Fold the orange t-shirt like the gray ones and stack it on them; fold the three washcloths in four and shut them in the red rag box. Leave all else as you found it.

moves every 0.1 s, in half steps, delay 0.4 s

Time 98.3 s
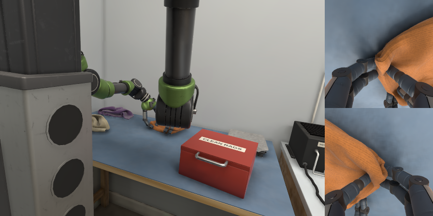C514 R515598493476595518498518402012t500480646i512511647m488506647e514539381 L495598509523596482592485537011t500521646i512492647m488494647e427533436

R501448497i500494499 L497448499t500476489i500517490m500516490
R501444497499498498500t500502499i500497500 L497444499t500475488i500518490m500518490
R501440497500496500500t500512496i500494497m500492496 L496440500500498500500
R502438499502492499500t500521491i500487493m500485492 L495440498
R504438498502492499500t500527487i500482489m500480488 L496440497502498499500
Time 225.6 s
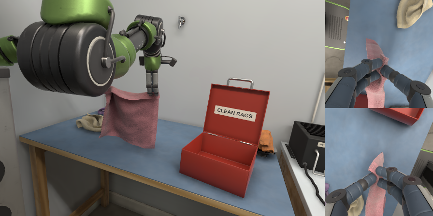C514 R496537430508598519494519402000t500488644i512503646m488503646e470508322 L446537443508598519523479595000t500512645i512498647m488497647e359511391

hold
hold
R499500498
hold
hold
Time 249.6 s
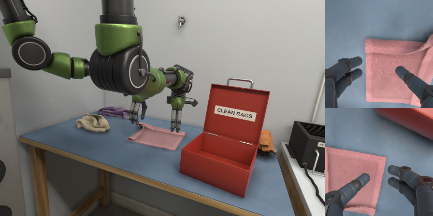C514 R521577450499600500494500400030t500476646i512523647m488523647e480513357 L480577470500600500537500593057t500538646i512464647m488464647e399509410

R495532507500508500500i500499500 L513528498500498500500
R495540509500510500500 L515536499
R495546507500512500500 L515544499500496500500
R495550507502512499500 L517548498500496500500
R495552504501512497500 L514550497
R495554504501510497500 L514550497499496498500
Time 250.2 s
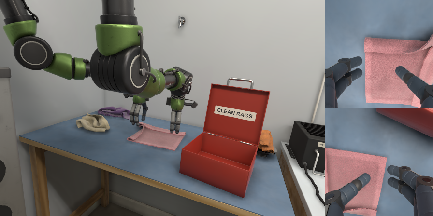C514 R521581451499600500491500400029t500477646i512522647m488522647e481513358 L481580470499600500537500593057t500538646i512464647m488464647e402508411

R495552503500508500500 L512550497
R496550500 L510546497
R497544499500502500500 L508542498
R497536499 L506534499
R497522499 L504524498
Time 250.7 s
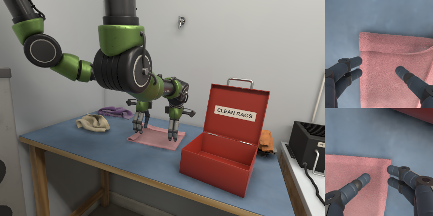C514 R520591453500600500483500401028t500477646i512522647m488522647e482512360 L485590469499600500534501594057t500538646i512464647m488464647e408506414

hold
hold
hold
hold
hold
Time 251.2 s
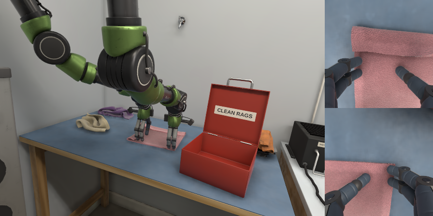C514 R520599453500600500481500402028t500477646i512522647m488522647e482512362 L486598469500600499534501594057t500538646i512464647m488464647e412504416

Rt500505500i500495500m500495500
hold
Rt500505500i500495500m500495500
Rt500506500i500495500m500495500
Ri500495500m500495500
R498502496t500506500i500495500m500495500
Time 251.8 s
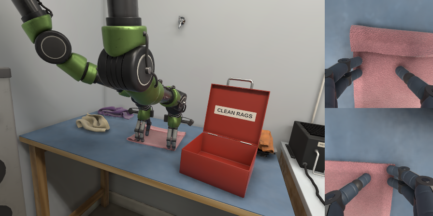C514 R520599453500600500481500402022t500480646i512519647m488519647e482512362 L487598469500600500534500594057t500538646i512464647m488464647e413503416

Rt500506500i500495500m500495500
Rt500506500i500495500m500495500
Rt500506500i500495500m500495500
Rt500506500i500495500m500495500
Rt500506500i500495500m500494500
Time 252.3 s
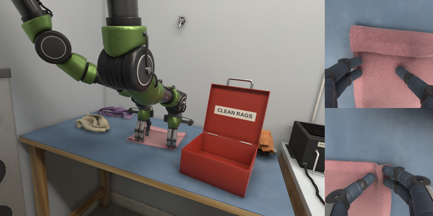C514 R520599453500600500481500402009t500487646i512513647m488513647e482512362 L486598469500600500534500594057t500538646i512464647m488464647e413503416

Rt500501499i500494499m500493499
Ri500493499m500492499
Ri500492499m500497499
Ri500493499
Rt500508497i500495497m500494497
Rt500517492i500488494m500486494
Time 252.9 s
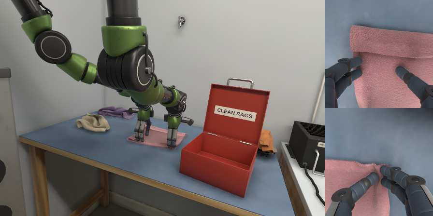C514 R520599453500600500481500402002t500490647i512509648m488509648e482512362 L486598469500600500534500594057t500538646i512464647m488464647e413503416

Rt500526486i500482490m500479490
Rt500528484i500479489m500477488
hold
hold
L491498500
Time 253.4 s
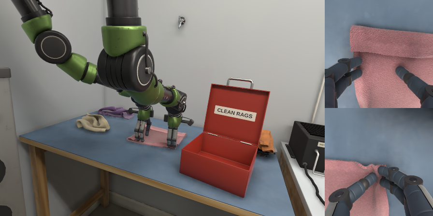C514 R520599453500600500481500402000t500489646i512506647m488507647e482512362 L486598469500600499534500594057t500538646i512464647m488464647e413503416

L484498503
L477498507
L473498509
L469498510
L465500510
L463500511
L461500512
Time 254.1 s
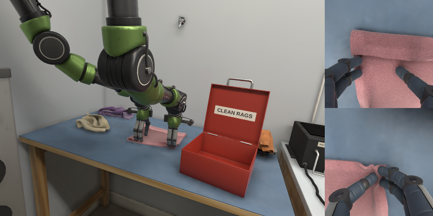C514 R520599453500600500482500402000t500489646i512506647m488506647e482512362 L484598470500600499534501594057t500538646i512464647m488464647e410505415

L460500513
L460498513
L460500513
L460500513
L460500513
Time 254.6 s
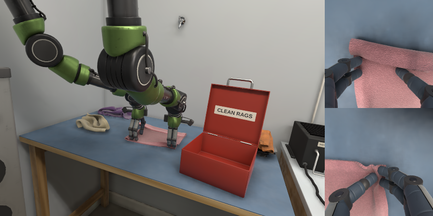C514 R520599453500600500481500402000t500489646i512506647m488506647e482512362 L477598472500600499534501594057t500538646i512464647m488464647e404507414

L461500512
L465498510
L467498509
L471498510
L477498507
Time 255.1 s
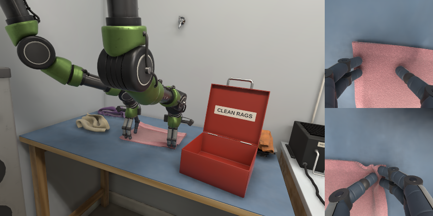C514 R520599453500600500481500402000t500489646i512506647m488506647e482512362 L470598475500600499534501594057t500538646i512464647m488464647e398509412

L484500503
hold
hold
hold
hold
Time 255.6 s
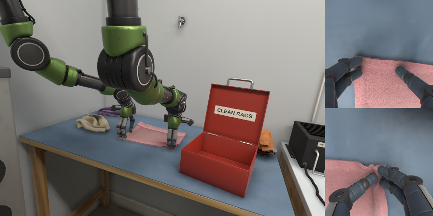C514 R520599453500600500481500402000t500489646i512506647m488506647e483512362 L464598477500600499534501594057t500538646i512464647m488464647e395510411

L499494494500502500500t500492500i500508500m500509500
L503488488500504500500t500488500i500512500m500512500
L503488479t500488500i500512500m500512500
L506490475t500495499i500504499m500504499
L505496473t500485495i500512497m500512497
L503500474t500497500i500503500m500503500
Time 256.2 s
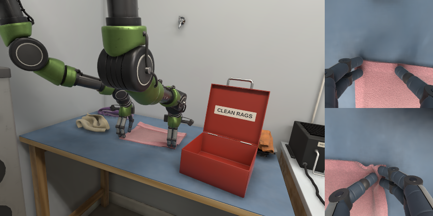C514 R520599453500600500481500402000t500489646i512506647m488506647e483512362 L463598477500600499535501594045t500532646i512469647m488470647e394510410

L502504481t500495499i500504499m500505499
L501508488t500504502i500498501m500497501
L499510494i500499501
L501510497
L499510498
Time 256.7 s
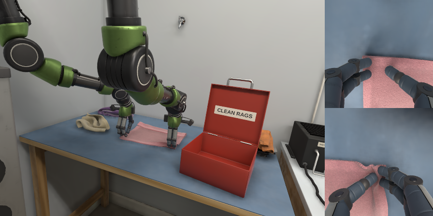C514 R520599453500600500481500402000t500489646i512506647m488506647e483512362 L464597472500600499535501594023t500520644i512479646m488480646e393511408

hold
hold
hold
L499504498t500497500i500504500m500503500
Lt500496500i500505500m500504500
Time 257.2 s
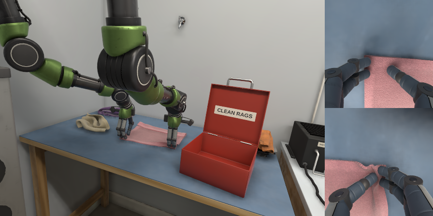C514 R520599453500600500481500402000t500489646i512506647m488506647e483512362 L464599472500600500536501593027t500522645i512478647m488478646e393511408

hold
Lt500496500i500505500m500504500
Lt500496500i500505500m500504500
hold
Lt500496500i500505500m500504500
Lt500496500i500504500
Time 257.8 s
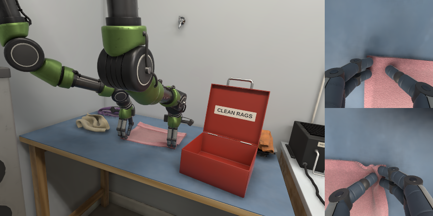C514 R520599453500600500481500402000t500489646i512506647m488506647e483512363 L465599472500600500535500593019t500519645i512483646m488482646e393511409

Li500504500m500504500
Lt500496500i500504500
Lt500496500i500504500m500504500
Li500504500
Lt500496500i500504500m500504500
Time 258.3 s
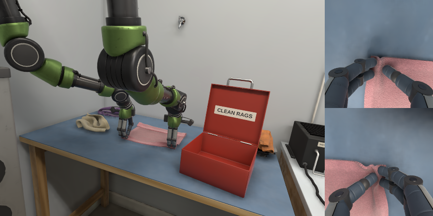C514 R520599453500600500481500402000t500489646i512506647m488506647e483512363 L465599472500600500535500593009t500514645i512489646m488487646e393511409

Lt500496500i500505500
Lt500495500i500505500m500504500
Lt500500499i500506500
L496504497t500500499i500501499m500505500
Lm500505500
Li500500499m500505500
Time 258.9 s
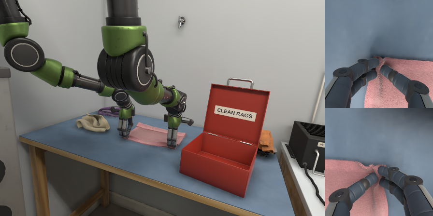C514 R520599453500600500481500402000t500489646i512506647m488506647e483512363 L465599472500600500535500594002t500511646i512493648m488492647e393511409

Lt500499500m500506500
Lm500504500
Lt500490496i500508497m500508496
Lt500480490i500515493m500515492
Lt500474485i500521489m500520488
Li500520490
hold
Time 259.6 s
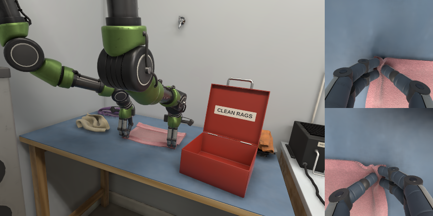C514 R520599453500600500481500402000t500489646i512506647m488506647e483512363 L465599472500600500536500593001t500512646i512494647m488495647e393511408

hold
R495490498 L494488496503500501500
R490474498502500499500 L488474495
R485460496502498499500 L484460490
R482448495 L483450488502498499500
R479442494502498499500 L480442485
R479438493504498498500 L480438485504498498500
R480432492504498498500 L479434484
